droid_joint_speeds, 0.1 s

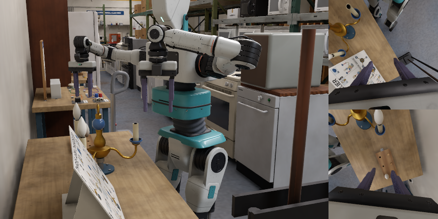R joints 95 85 -78 120 -81 103 -4, 343 -393 284, 1 1 -100, 65 -76 0, 58. L joints 112 60 -91 117 -72 101 -77, 380 260 328, 0 0 -100, -71 71 0, 78. Torso joints 396. Base. Camera 1129 1210 597, -62 -76 -22, -77 63 0

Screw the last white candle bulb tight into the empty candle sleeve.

[-0.16, 0.72, 0.00, -0.11, -0.13, -0.05, -2.45, 0.55, 0.00, 0.00, 0.00, 0.00, 0.00, 0.00, -0.01, 0.39, 0.000, 0.000, 0.000, 0.00]
